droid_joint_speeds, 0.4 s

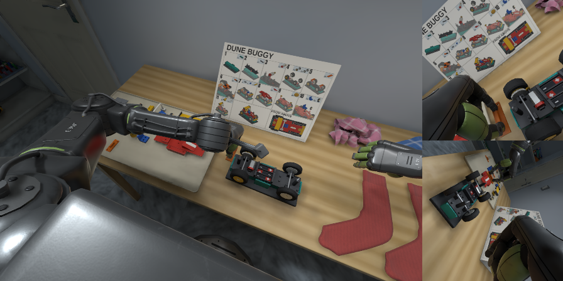R joints 40 68 -45 99 114 -55 -90, 475 -269 159, 43 17 -89, -7 99 16, 0, tips 21 44 80, 17 48 124, 6 43 75, -10 40 66, -22 39 60. L joints 59 38 -80 128 28 -90 82, 410 82 125, 0 -3 -100, -100 5 0, 12, tips 15 -25 125, 16 -59 126, 6 -45 64, -10 -42 58, -22 -41 52. Torso joints 447. Base. Head 22 55. Camera 90 26 625, 53 22 -82, 38 -93 0

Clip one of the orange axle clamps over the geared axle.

[0.00, 0.00, 0.00, 0.01, 0.00, 0.00, 0.01, 1.00, 0.000, 0.000, 0.000, 0.000, 0.000, 0.000, 0.000, 0.000, 0.000, 0.000, 0.000, 0.000, 0.000, 0.000, 0.000, -0.04, -0.35, -0.05, -0.28, -0.11, -0.03, 0.03, 1.00, 0.000, 0.000, 0.000, 0.000, 0.000, 0.000, 0.000, 0.000, 0.000, 0.000, 0.000, 0.000, 0.000, 0.000, 0.000, 0.000, 0.000, 0.000, 0.000, 0.00, 0.00]
